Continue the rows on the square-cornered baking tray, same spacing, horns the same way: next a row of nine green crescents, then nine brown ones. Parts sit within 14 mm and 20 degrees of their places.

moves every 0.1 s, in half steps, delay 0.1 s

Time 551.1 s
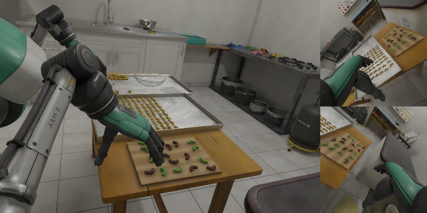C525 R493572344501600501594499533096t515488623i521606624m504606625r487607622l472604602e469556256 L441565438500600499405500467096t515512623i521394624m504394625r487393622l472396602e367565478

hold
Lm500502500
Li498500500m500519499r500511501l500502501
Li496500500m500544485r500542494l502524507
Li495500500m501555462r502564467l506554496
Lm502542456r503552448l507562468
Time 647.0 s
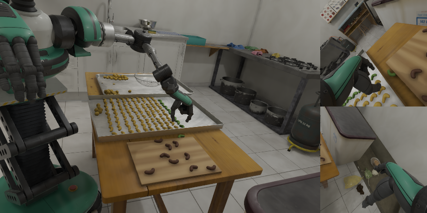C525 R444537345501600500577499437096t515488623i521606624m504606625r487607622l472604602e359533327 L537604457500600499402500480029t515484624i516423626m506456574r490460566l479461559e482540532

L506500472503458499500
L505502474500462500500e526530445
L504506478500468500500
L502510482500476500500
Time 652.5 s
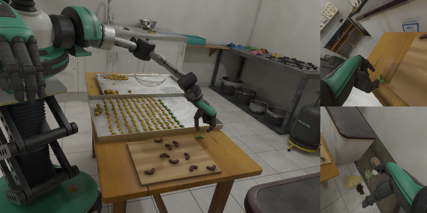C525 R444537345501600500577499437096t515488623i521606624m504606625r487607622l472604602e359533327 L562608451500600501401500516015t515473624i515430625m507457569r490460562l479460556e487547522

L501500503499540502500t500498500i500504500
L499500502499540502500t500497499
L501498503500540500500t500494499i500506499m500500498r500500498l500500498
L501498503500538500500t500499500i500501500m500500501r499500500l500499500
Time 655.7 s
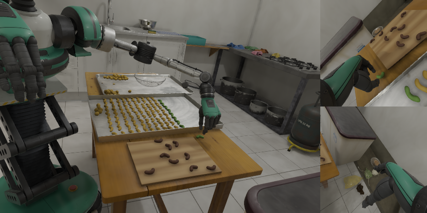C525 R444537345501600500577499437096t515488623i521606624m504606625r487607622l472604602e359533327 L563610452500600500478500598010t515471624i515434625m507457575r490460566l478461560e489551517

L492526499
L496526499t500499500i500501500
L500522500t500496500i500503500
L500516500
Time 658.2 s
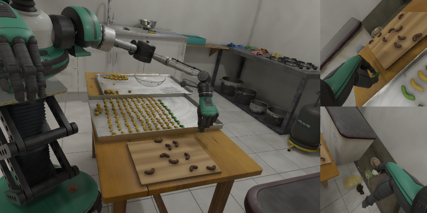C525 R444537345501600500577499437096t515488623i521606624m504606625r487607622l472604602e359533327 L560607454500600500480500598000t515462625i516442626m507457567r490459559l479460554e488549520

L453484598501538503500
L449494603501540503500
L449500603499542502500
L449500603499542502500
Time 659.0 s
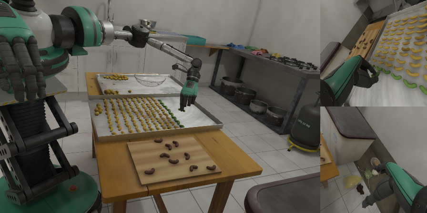C525 R444537345501600500577499437096t515488623i521606624m504606625r487607622l472604602e359533327 L543603488501600500529500596000t515462625i516443626m507457567r490459559l479460554e477534537

L448500605501542503500e481472517
L449500603501540503500e484480516
L451498604501540503500
L448500605501542503500
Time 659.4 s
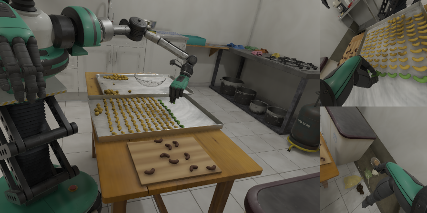C525 R444537345501600500577499437096t515488623i521606624m504606625r487607622l472604602e359533327 L532603511501600500557500582000t515462625i516443626m507457567r490459559l479460554e473526541

L448500605501542503500
L449500603501540503500
L450508599501538503500
L455520592501534503500
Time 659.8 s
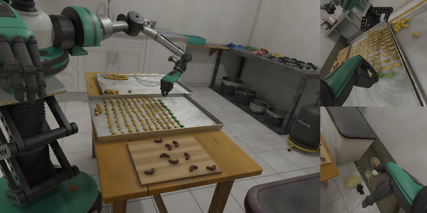C525 R444537345501600500577499437096t515488623i521606624m504606625r487607622l472604602e359533327 L522603532501600500578499563000t515462625i516443626m507457567r490459559l479460554e469521543

L467538565501522503500
L481552536
L493550513
L499538504t502494499i501506499m500499499
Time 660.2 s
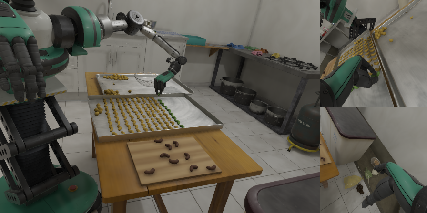C525 R444537345501600500577499437096t515488623i521606624m504606625r487607622l472604602e359533327 L515609545500600500587500550000t515462625i516443626m507457567r490459559l479460554e469521544

L500520500500500500500t500498500i500502500m500500499
L498510499t500501500i500499500m500501500
L500504500t500502499m500501501
L502502501t500502499i500498499
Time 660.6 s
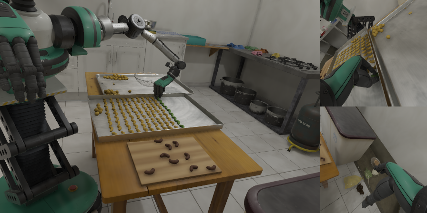C525 R444537345501600500577499437096t515488623i521606624m504606625r487607622l472604602e359533327 L515616546500600500587500550000t515463625i516442627m507456566r490459559l479460554e470524543

Lt500502500i500498500
Lt500506500i499494499m500500501r500500501l500500501
Lt500505500i499495500m500500502r500501503l500500502
Li499497500r500501505
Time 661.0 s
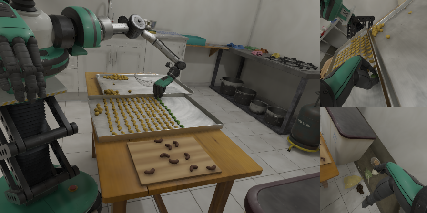C525 R444537345501600500577499437096t515488623i521606624m504606625r487607622l472604602e359533327 L515616546500600500587500550003t515466625i516439626m507457567r490459560l479460554e471525543

Lm500500502l500500502
L500486500t500502500i500499500m499500502
L500464500m499500502r500500502l500500502
L502444482500496500500m500500502
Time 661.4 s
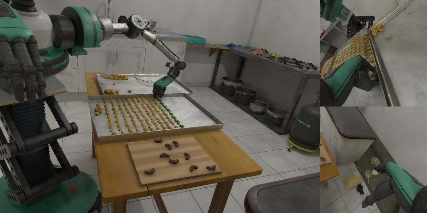C525 R444537345501600500577499437096t515488623i521606624m504606625r487607622l472604602e359533327 L515616546500600500587500550009t515470624i515435626m507457570r490460564l478460556e470524543

L505438451500492500500m500500502l500500502
L510450419500486500500m500500502l501501502
L511474398500482500500m500500502
L512492388500480500500m500499502
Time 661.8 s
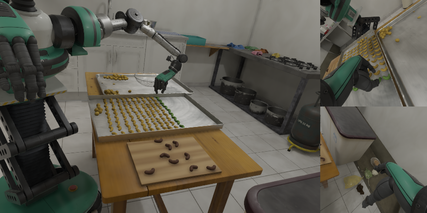C525 R444537345501600500577499437096t515488623i521606624m504606625r487607622l472604602e359533327 L516605537500600500584500554010t515471624i515434626m506457572r491460566l478460559e467518544

L511500383498480499500
L511500383498480499500
L511500383498480499500
L511500383499480497500
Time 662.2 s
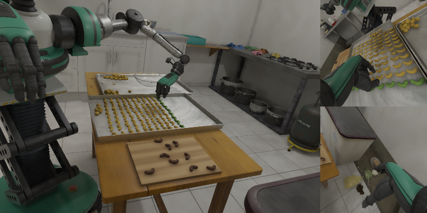C525 R444537345501600500577499437096t515488623i521606624m504606625r487607622l472604602e359533327 L518604514500600500576500565011t515471624i515434626m506457574r491460566l479461559e468519544

L511502383499480497500
L511500383498480499500
L511500385498480499500
L511500385498480499500
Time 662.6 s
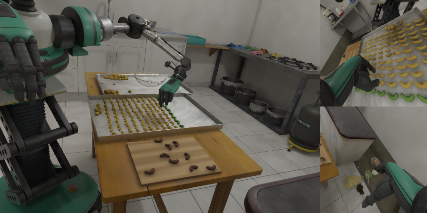C525 R444537345501600500577499437096t515488623i521606624m504606625r487607622l472604602e359533327 L520604494500600501567499574011t515471624i515434626m506456574r491460566l479461559e472525542

L511500383499480497500
L511500383499480497500
L511500383499480497500
L511498383498480499500
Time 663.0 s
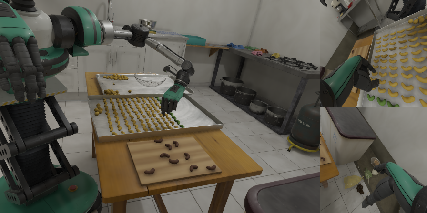C525 R444537345501600500577499437096t515488623i521606624m504606625r487607622l472604602e359533327 L523604467500600500555500583011t515471624i515434626m506456574r491460566l479461559e478535536

L511498383498480499500
L511500385499482497500
L509500389501484498500
L508502399501488498500
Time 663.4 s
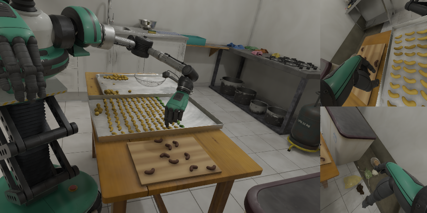C525 R444537345501600500577499437096t515488623i521606624m504606625r487607622l472604602e359533327 L525603444500600500544500590011t515471624i515434626m506456574r491460566l479461559e485547526

L507504413
L506510436
L504514459
L501514479
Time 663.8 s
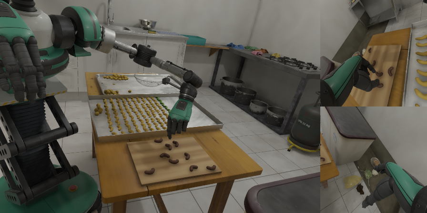C525 R444537345501600500577499437096t515488623i521606624m504606625r487607622l472604602e359533327 L527604426500600500539500592011t515471624i515434626m506456574r491460566l479461559e490554513

L500510494
L500504500
hold
hold
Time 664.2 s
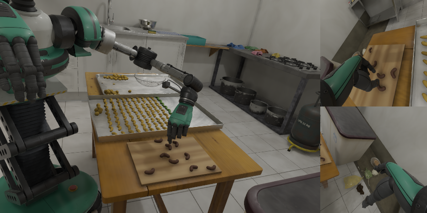C525 R444537345501600500577499437096t515488623i521606624m504606625r487607622l472604602e359533327 L527606423500600500539500592011t515471624i515434626m506456574r491460566l479461559e490556510

L490516505
L482532509
L484538509
L494530504t500497500i500505500
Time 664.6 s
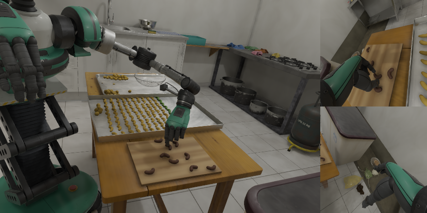C525 R444537345501600500577499437096t515488623i521606624m504606625r487607622l472604602e359533327 L525611424500600500539500592011t515471624i515434626m506456574r491460566l479461559e489556512

L498522499t500495500i500507500
L498516499t500495500i501507500
L499512502500500500500t500495500i501507500
L501514504t500496500i501507500
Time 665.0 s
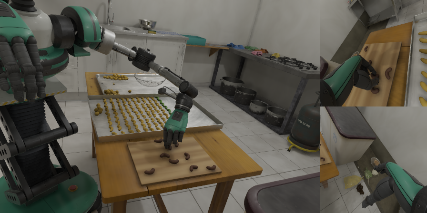C525 R444537345501600500577499437096t515488623i521606624m504606625r487607622l472604602e359533327 L524614424500600499539500592003t515467624i515440626m506456574r491460566l479461559e489558512

Lt500496500i501508499
Lt500498499i501505498
Lt501494498i502509497m500500498r499500498l500500499
Lm500500497r500500497l500500497
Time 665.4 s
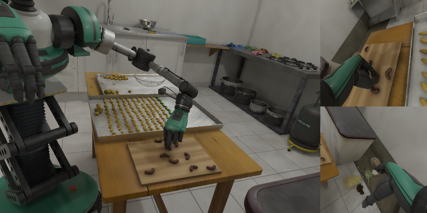C525 R443537345501600500577499437096t515488623i521606624m504606625r487607622l472604602e359533327 L524614423500600499539501592001t515465625i516443627m506456574r491460566l479461559e489558512

L502512507i502510497m500500497
L502508507m500500497r500500497l500500497
L502498507t500495499m500500497r500500497
L502486507i501510497m500500497l500499498
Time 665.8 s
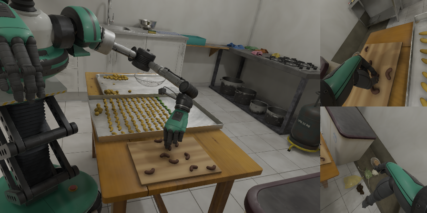C525 R444537345501600500577499437096t515488623i521606624m504606625r487607622l472604602e359533327 L525614423500600499539501592000t515464624i516443627m506456570r490460562l479461556e489558512

L501474504
L500472500t501494498i501507498m500500497r500499499l500499499
L498482499
hold
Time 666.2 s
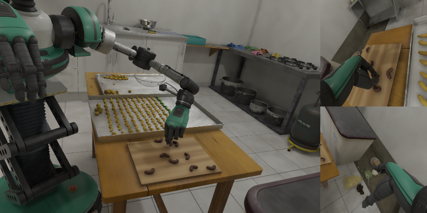C525 R444537345501600500577499437096t515488623i521606624m504606625r487607622l472604602e359533327 L525610424500600500539500592000t515465624i516445626m506456567r490460560l478460554e489557513

Lr499499499l500500499
hold
hold
L506482513
L517468531500502500500e500476517
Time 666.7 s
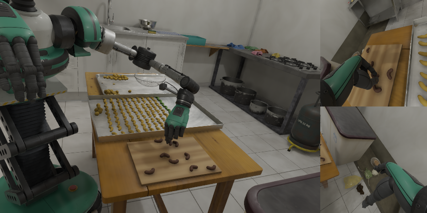C525 R444537345501600500577499437096t515488623i521606624m504606625r487607622l472604602e359533327 L525609424500600500539500592000t515465624i517445626m507456566r490459559l478460553e489556513

L536468561500504500500
L548482587500506500500
L555494604499506502500
L556498607501506503500
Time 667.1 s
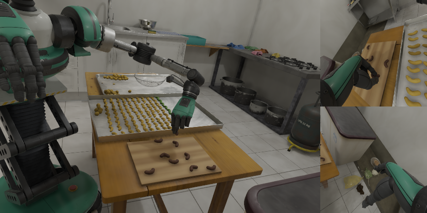C525 R444537345501600500577499437096t515488623i521606624m504606625r487607622l472604602e359533327 L532604438501600500542500591000t515465624i517445626m506456566r490459559l478460553e488552517

L556500605502506501500t502493498
L555502604502508501500
L553506603
L551514596
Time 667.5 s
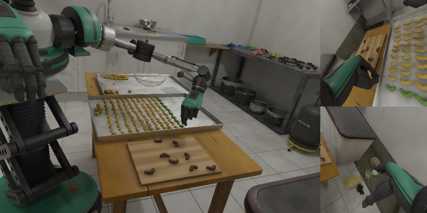C525 R444537345501600500577499437096t515488623i521606624m504606625r487607622l472604602e359533327 L543604459500600499546500589000t515465624i517445626m507456566r490459559l478460553e487549521

L537532570
L520548541
L507550515
L502538505t501495499i500505499e504508489
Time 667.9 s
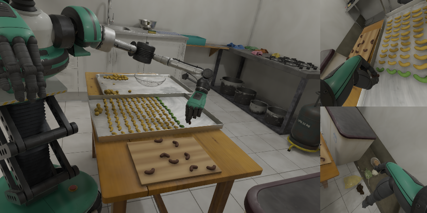C525 R444537345501600500577499437096t515488623i521606624m504606625r487607622l472604602e359533327 L550611472500600499546501589000t515465624i517445626m507456566r490459559l478460553e488551519

L500522500t500498500i500502500e502502494
L500510500t500501500i500500499e501500498
Lt500502500i500499500e500504500
L501500503t500502500i500498500
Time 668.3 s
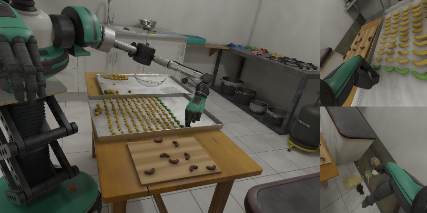C525 R444537345501600500577499437096t515488623i521606624m504606625r487607622l472604602e359533327 L550615472500600500546500589000t515466625i516446626m506456566r490459559l478460553e488552517

Lt500502499i499494500
Lt500505500i499489500m500500501r500500501l500500501
Lt500505499i498483499m500500504r500501503l500500502
Lt500503500i499491499m500500506r500501505
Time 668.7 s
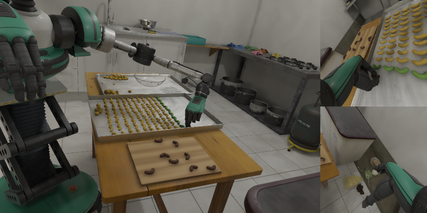C525 R444537345501600500577499437096t515488623i521606624m504606625r487607622l472604602e359533327 L550615472500600500546500589007t515470624i516441627m506456566r490459560l478460554e488553517

Lt500499500i500498499m500500502r500501505l500500502
L498488499t500500501i500501500m500500502r500501503
L501466498m500500502r500500502l500500502
L505448480500494500500
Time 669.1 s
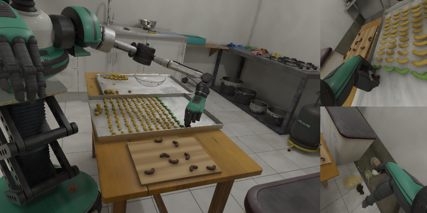C525 R444537345501600500577499437096t515488623i521606624m504606625r487607622l472604602e359533327 L550614472500600500546500589011t515472625i515434626m507457571r490460565l478460556e488553518

L512442449500482500500m500500502l501500502
L517456417500472500500i500501500m500500502
L519476397501464498500
L520494388499462497500l500501501e515506465
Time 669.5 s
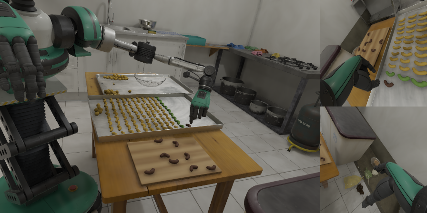C525 R444537345501600500577499437096t515488623i521606624m504606625r487607622l472604602e359533327 L553604461500600500533500594012t515472625i515434626m507457573r490460566l478460558e489551517

L521498386499460497500
L523500387499460497500
L521500386499460497500
L521500386499460497500
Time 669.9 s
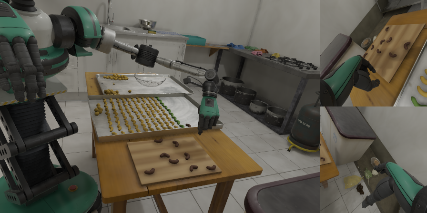C525 R444537345501600500577499437096t515488623i521606624m504606625r487607622l472604602e359533327 L557604441500600500510500600011t515472625i515435626m507457574r490460566l478461559e492552508

L521500386499460497500
L522500389499460497500
L521500391501462498500
L518502400501468496500
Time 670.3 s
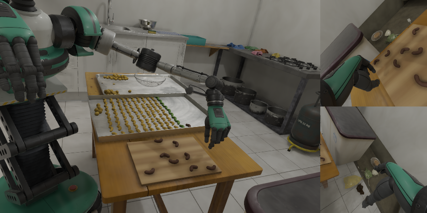C525 R444537345501600500577499437096t515488623i521606624m504606625r487607622l472604602e359533327 L562604416499600500479500598011t515472625i515435626m507457574r490460566l478461559e495554494

L515504416499478496500
L512508441499488497500
L510512461
L505512479
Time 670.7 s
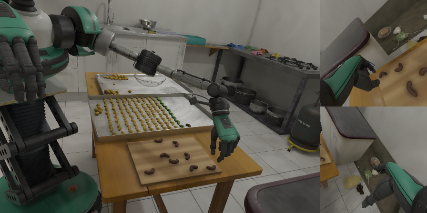C525 R444537345501600500577499437096t515488623i521606624m504606625r487607622l472604602e359533327 L565605400499600500466500594011t515472625i515435626m507457574r490460566l478461559e495554479

L501508492
hold
L499502502
hold
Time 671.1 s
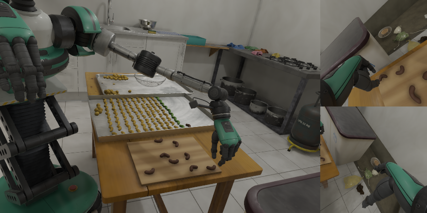C525 R444537345501600500577499437096t515488623i521606624m504606625r487607622l472604602e359533327 L565606398500600500466500594011t515472625i515435626m507457574r490460566l478461559e495554474

hold
hold
L491516497
L481530493
L484536497
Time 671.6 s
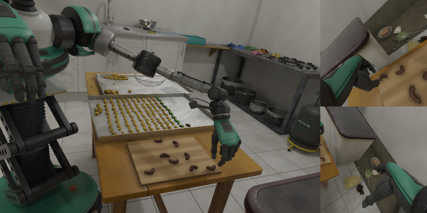C525 R444537345501600500577499437096t515488623i521606624m504606625r487607622l472604602e359533327 L565607398500600500466500594011t515472625i515435626m507457574r490460566l478461559e494554475

L494528500t500495500i500504500e499506502
L498522499t500493500i500506500
L500514500t500493500i500507500
L498510499t500493499i501507499
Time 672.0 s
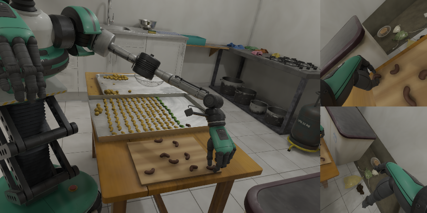C525 R444537345501600500577499437096t515488623i521606624m504606625r487607622l472604602e359533327 L563613398500600500466500594007t515470625i515438626m507457574r490460566l478461559e494556475

L500512500t500491499i500502500
L500512500t500490499i500502499
hold
Lt500489498i500504499
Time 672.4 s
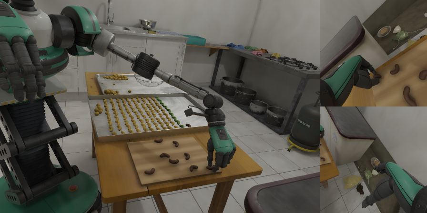C525 R443537345501600500577499437096t515488623i521606624m504606625r487607622l472604602e359533327 L563613397500600500466501594005t515469626i515439626m507457574r490460566l478461559e494556475

Lt501488496i501508498m500500499r500500499l501500500
L501510498t501487496i501508498m500500497r500500497l501500498
L501506498i501507498
L501496498m500500497r500500497l501500497
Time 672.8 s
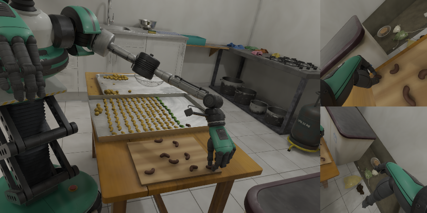C525 R443537345501600500577499437096t515488623i521606624m504606625r487607622l472604602e359533327 L563613398500600500466500594002t515467626i516444625m507457573r490460565l479461559e494556475

L501484498m500500497r500500497
L501474498m500500497l500500498
L500470500t501491498m500500497r500499498l500499498
L499482502t501492498i501506499
